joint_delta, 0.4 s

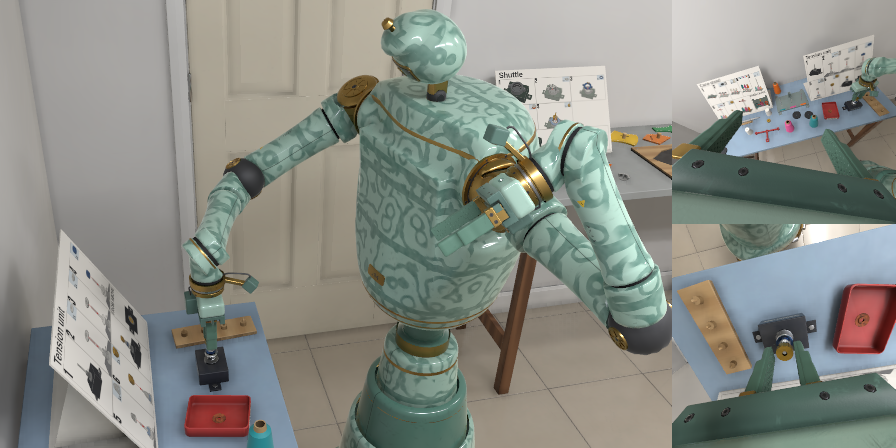R joints 62 17 -71 79 94 -111 106, 491 -79 87, 0 0 -100, 23 97 0, 28. L joints 4 75 65 130 -117 119 -48, 321 393 539, 77 -26 -58, -53 -77 -36, 110. Torso joints 403. Base. Camera 923 1074 1075, -46 -73 -50, -86 50 5

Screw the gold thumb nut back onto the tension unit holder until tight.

R511503499512518485516500 B500500500
